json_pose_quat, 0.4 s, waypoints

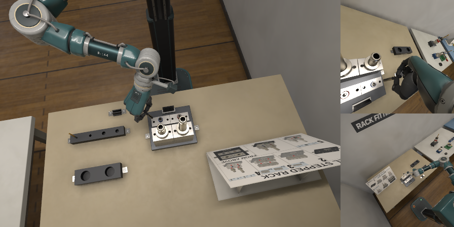R 521 -121 167, -6 6 -100, 72 -69 -8, 1, tips 18 34 106, 20 55 108, 6 45 63, -10 43 55, -22 42 51. Base. Camera 824 -29 869, -38 0 -93, 14 99 -5
{"arm": {"position": [0.521, -0.121, 0.167], "rotation": [0.037, -0.920, -0.390, 0.016], "gripper": 0.001, "thumb": [0.018, 0.034, 0.106], "index": [0.020, 0.055, 0.108], "middle": [0.006, 0.045, 0.063], "ring": [-0.010, 0.043, 0.055], "little": [-0.022, 0.042, 0.051]}, "base": [0.000, 0.000, 0.000]}

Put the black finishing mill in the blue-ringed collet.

{"arm": {"position": [0.521, -0.102, 0.156], "rotation": [0.041, -0.920, -0.390, 0.014], "gripper": 0.000, "thumb": [0.018, 0.038, 0.104], "index": [0.020, 0.050, 0.105], "ring": [-0.010, 0.043, 0.056], "little": [-0.022, 0.042, 0.050]}}
